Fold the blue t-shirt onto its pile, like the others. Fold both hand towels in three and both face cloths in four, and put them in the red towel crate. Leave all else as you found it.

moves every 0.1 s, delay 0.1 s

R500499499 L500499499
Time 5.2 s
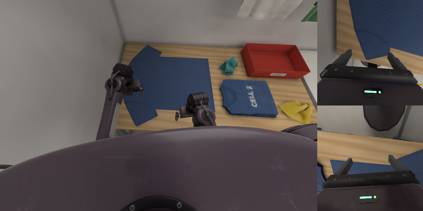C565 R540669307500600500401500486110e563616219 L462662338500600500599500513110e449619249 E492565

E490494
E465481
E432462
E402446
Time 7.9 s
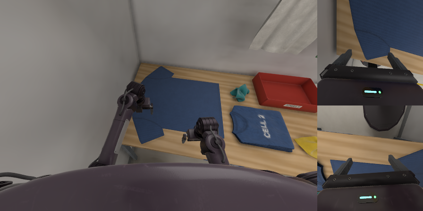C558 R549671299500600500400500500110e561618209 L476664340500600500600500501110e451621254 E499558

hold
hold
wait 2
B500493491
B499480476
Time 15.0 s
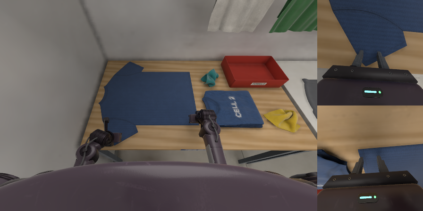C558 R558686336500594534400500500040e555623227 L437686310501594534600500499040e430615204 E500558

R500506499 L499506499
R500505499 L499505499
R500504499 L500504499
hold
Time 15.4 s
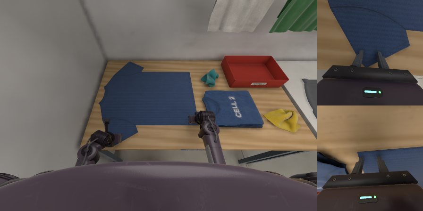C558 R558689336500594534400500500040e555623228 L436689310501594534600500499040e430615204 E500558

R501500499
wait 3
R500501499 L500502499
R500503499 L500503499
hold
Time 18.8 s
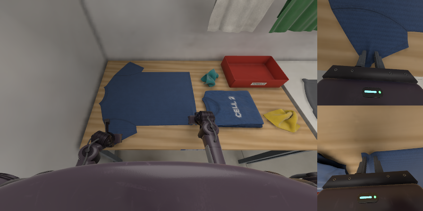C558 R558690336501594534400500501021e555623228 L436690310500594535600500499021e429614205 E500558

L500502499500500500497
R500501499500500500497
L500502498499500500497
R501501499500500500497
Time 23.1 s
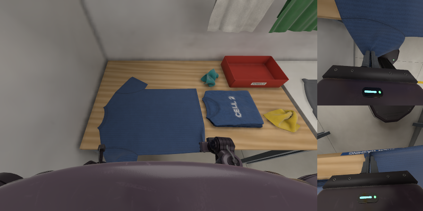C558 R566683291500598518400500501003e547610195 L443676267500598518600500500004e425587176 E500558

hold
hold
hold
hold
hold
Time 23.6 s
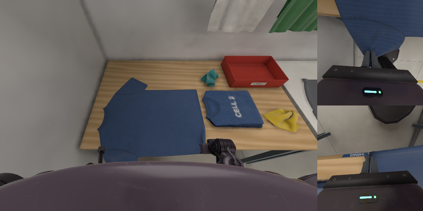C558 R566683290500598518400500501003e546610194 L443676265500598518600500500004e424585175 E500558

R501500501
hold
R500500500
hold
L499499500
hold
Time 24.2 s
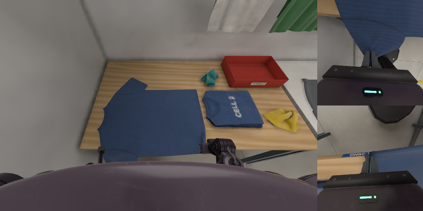C558 R566683290500598518400500501003e546610195 L443676265500598518600500500004e424586175 E500558

L500500500
hold
hold
hold
Le491500503
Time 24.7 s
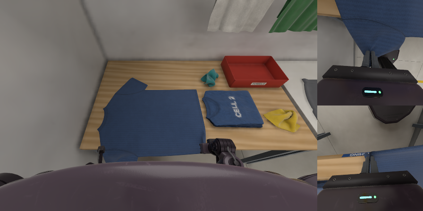C558 R566683290500598518400500501003e546610195 L443676265500598518600500500004e424586175 E500558

Le476499508
L497500500500501501500e463496513
L497502502500499499500 B500500501
hold
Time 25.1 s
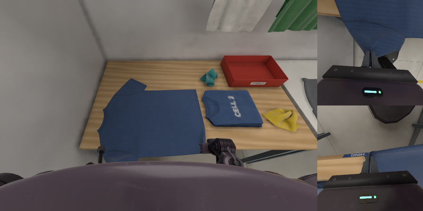C558 R565683290500598518400499501003e544610195 L442676265500598518600500500004e421585176 E500558

hold
hold
R497499501
hold
hold
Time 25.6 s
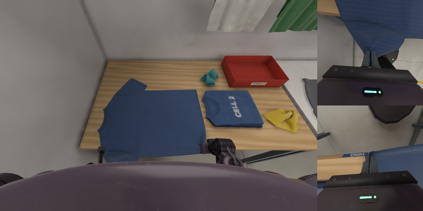C558 R565683290500598518400500501003e545610195 L443676265500598518600499501004e421586176 E500558

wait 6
E502500
E515497
E540494
E571489
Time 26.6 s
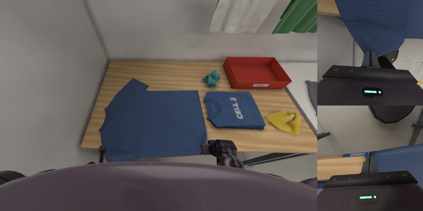C558 R567683288500598518400500504003e544610193 L444676267501598518600499498004e419586179 E502558

E601485
E627481
E645478
E655476
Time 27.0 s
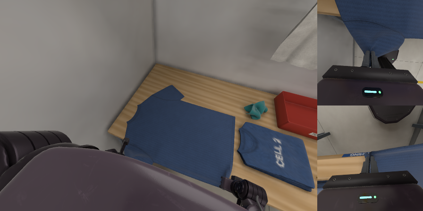C554 R584684252508598516412500547003e522611177 L465677287509598516589499454004e404587218 E528554

E656476
E648478
E631480
E606484
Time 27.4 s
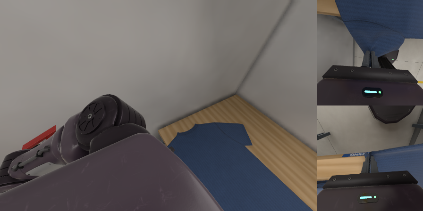C548 R579686193516598507461500592003e483613173 L508679295517598507541499409004e417589280 E567548

E576489
E543494
hold
hold
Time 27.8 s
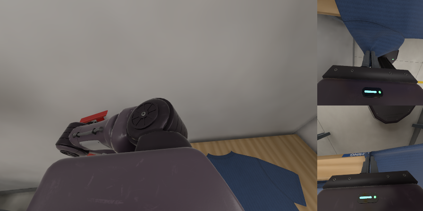C545 R563687170518598502492500600003e466614181 L528680289518598501510499400004e437590303 E585545

hold
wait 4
R500500504 L501500505 B500499500
R500500506 L501500507 B500497500
R500499507 L501500508 B500495500
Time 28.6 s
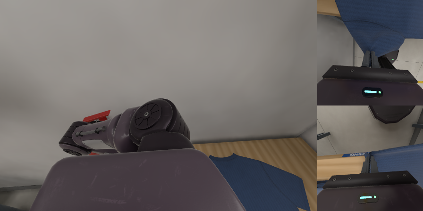C545 R562687169518598501493500600003e465614181 L529680289518598501508499400004e438590303 E586545

R500499507 L500500508 B499492501
R500500508 L500499508 B499490501
R499501508 L499499508 B499488501
R499501510 L499499510 B499487500
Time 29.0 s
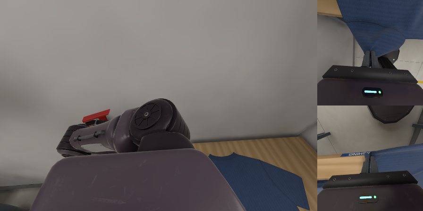C545 R562687171518598501494500600003e465614175 L529680291518598500508499400004e437590298 E586545

R500500513 L500500513 B499486500
R500500515 L500500515 B499485501
R500500515 L500500515 B499485501
R500500514 L500500514 B499485500
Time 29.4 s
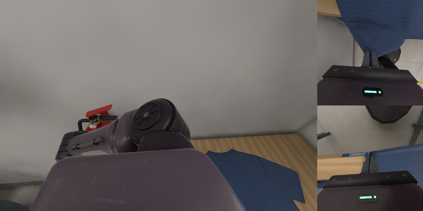C545 R562687177518598501494500600003e465614169 L529680297518598501508499400004e438592294 E586545

R500500514 L500500515 B499485500
R500500515 L500500515 B499485501
R500500514 L500500513 B499486501
R500500512 L499500512 B499487500
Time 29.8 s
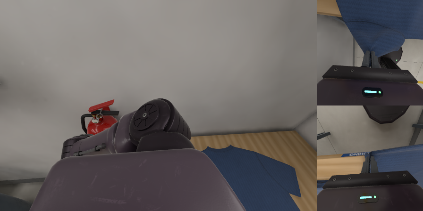C545 R562687184518598501494500600003e467615162 L529680304518598501508499400004e439595292 E586545

R499500511 L499500511 B499488500
R499499510 L500500510 B500490500
R500499508 L500499508 B500492500
R500500506 L500500506 B500494500
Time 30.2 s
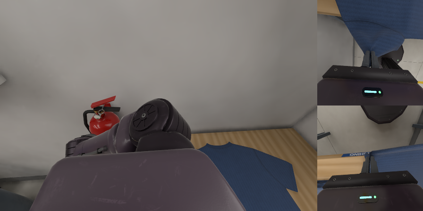C545 R562687189518598501493500600003e470615157 L529680309518598501508499400004e441597293 E586545

R500500504 L500500505 B499496500
hold
hold
hold
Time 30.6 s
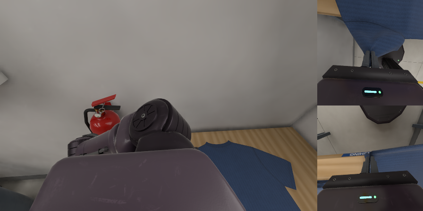C545 R562687191518598501493500600003e471616156 L529680311518598501508499400004e441598294 E586545

R500500500
hold
hold
hold
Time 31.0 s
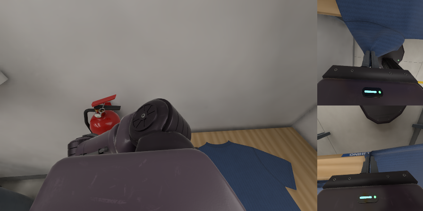C545 R562687191518598501493500600003e471616155 L529680311518598501508499400004e441598294 E586545

hold
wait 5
E496500
E480503
E454507
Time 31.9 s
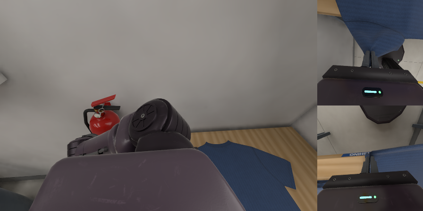C545 R563687191518598501492500600003e472616155 L528680311518598501509499400004e441598293 E585545

E423512
E394516
E369520
E352522
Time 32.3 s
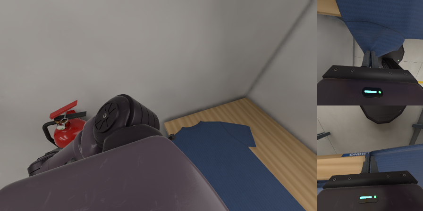C548 R572686216516598507459500591003e499615151 L499679316517598507543499410004e422597270 E565548

E344523
E345523
E355522
E373519
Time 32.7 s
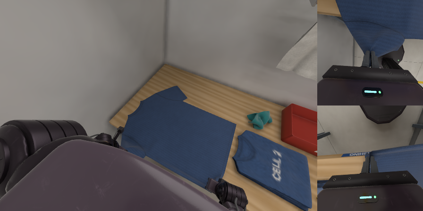C554 R565684265508598516411500545003e549613169 L445677298509598516590499456004e414595214 E526554

E399515
E431511
hold
hold
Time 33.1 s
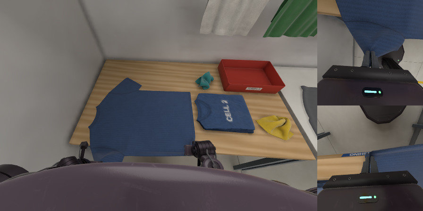C558 R545683290501598518400500504003e570612196 L422676270501598518600499498004e429593181 E502558

hold
hold
hold
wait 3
Re510499503
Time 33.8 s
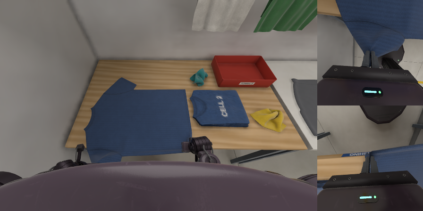C558 R543683292500598518400500501003e571611198 L421676267501598518600499501004e431593179 E500558

Re518498505
Re517499506
Re514499506
Re514499507
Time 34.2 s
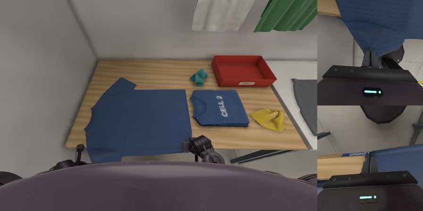C558 R543683292500598518400500501003e577611201 L421676267501598518600499501004e431593179 E500558

Re514499508
Re513499510
Re513499511
Re514499512
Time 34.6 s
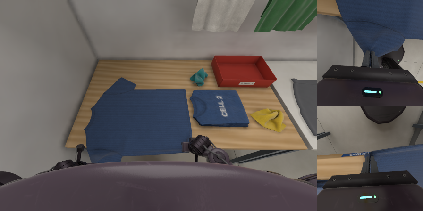C558 R543683292500598518400500501003e585610205 L421676267501598518600499501004e431593179 E500558

Re514499514
Re515499515
Re515498517
Re515498519
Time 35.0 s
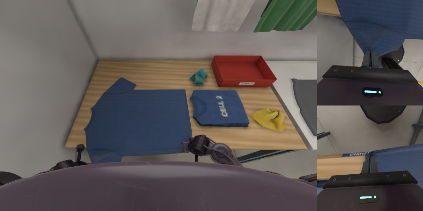C558 R543683292500598518400500501003e592610211 L421676267501598518600499501004e431593179 E500558

Re516497520
Re516496522
Re516494524
Re516493525
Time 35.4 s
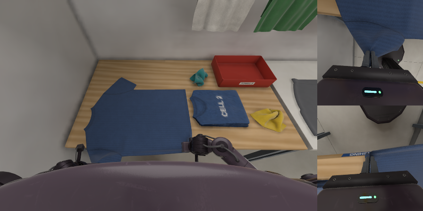C558 R543683292500598518400500501003e600608220 L421676267501598518600499501004e431593179 E500558

R499500499e516492526
Re515491527
Re514489527
Re512488527
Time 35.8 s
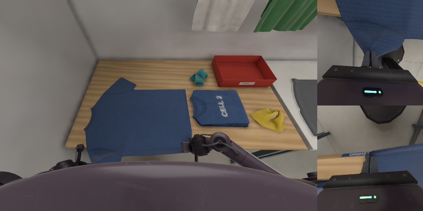C558 R543683292500598518400500501003e607604232 L421676267501598518600499501004e431593178 E500558

Re511488527
Re510488526
Re508488525
R500499499e506488523
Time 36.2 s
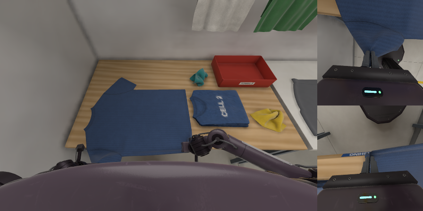C558 R543683292500598518400500501003e612599244 L421676267501598518600499501004e431593178 E500558

R501498500e504492515 L500497500
R500497500 L500494502
R500495501 L500490505499501500500
R500492503499500500500 L500486508
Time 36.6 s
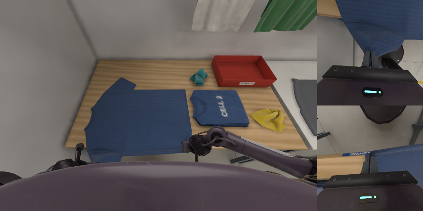C558 R543682292500598518400500501003e613595250 L421674268501598518600499501004e431594179 E500558

R500490505 L500482512498501500500e484518520
R499489506499500500500 L500480516e464516528
R499490507498500500500 L500481517498501500500e446507532
R499491507498500500500e495502512 L500483516e432491536
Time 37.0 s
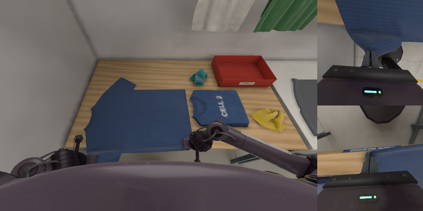C558 R543678294499599516400499501003e612596252 L421666275500599516600500499004e422600187 E500558

R500492508498500499500 L500484518498500500500e422477543
R500492508497500499500 L501484520498500499500e426470552
R500492509496500500500e494498519 L502484522498500499500e440469556
R501492511496500500500e496493524 L503485524498500499500e454471557
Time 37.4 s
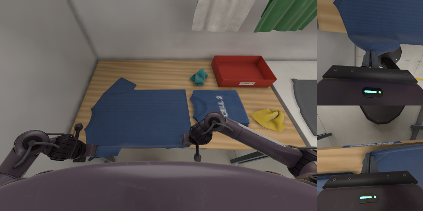C558 R543674298500599512400500501003e610597257 L421659283500599513600500499004e392592205 E500558

R501493512495500500500e494494522 L502486526498500500500e466472556
R501495512495500500500e492498518 L502489527e477476551
R501495513495500500500e493496519 L501491527499500500500e487484543
R500497513495500500500e494492521 L502494527e494492538
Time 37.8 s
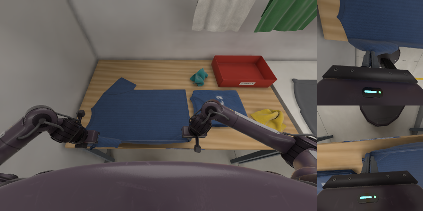C558 R543672304500600505400500501003e608595265 L422654295500599511600500499004e376581229 E500558

R500498513496500500500e494490522 L502496528e498494535
R500498514496500500500e494490521 L502496529499500499500e500495534
R501498514496500500500e493490520 L501496529e502495533
R501499514495500500500e492490519 L502497530e504496531
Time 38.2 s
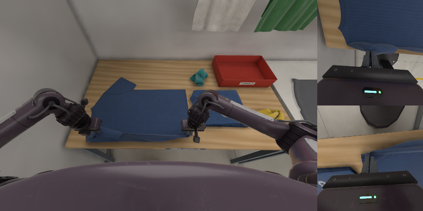C558 R543671310500600498400500501003e605591274 L423652308501600509600499499004e375577245 E500558

R500500513495500500500e491490518 L502499529500501500500e506498530
R500500512496500500500e491490518 L502500528499501500500e508500530
R500501512496500500500e490490517 L502503528499500501500e510502529
R500503512495500500500e488491517 L502507527498500501500e513504529
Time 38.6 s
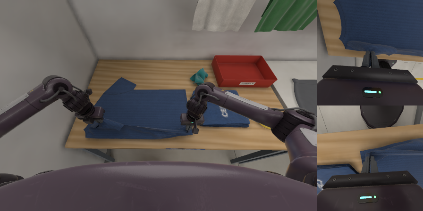C558 R543671316500600490400500501003e602586282 L423652321501600507600499499004e377575258 E500558

R500505512495500500500e487491517 L502510526497500500500e514504528
R500506512496500500500e487491517 L502512526497500500500e514502528
R500505511496500500500e486491516 L501512525498500500500e515499528
R501505510495500500500e484492515 L501512524498500500500e516497528
